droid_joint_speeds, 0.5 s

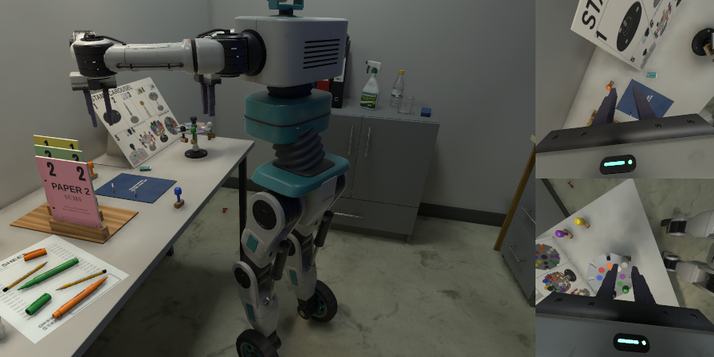R joints 97 11 -101 88 -83 81 -7, 449 4 942, 0 0 -100, -99 12 0, 32. L joints 87 56 -84 78 88 -88 -3, 542 385 959, 7 -4 -100, -42 -91 1, 38. Torso joints 387. Base. Camera -627 837 1313, 60 -67 -44, -74 -68 2

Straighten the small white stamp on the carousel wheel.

[0.00, 0.00, 0.00, 0.00, 0.00, 0.00, 0.00, 0.75, -0.22, -0.17, -0.14, -0.64, 0.00, 0.23, -1.59, 0.71, 0.000, 0.000, 0.000, 0.000]
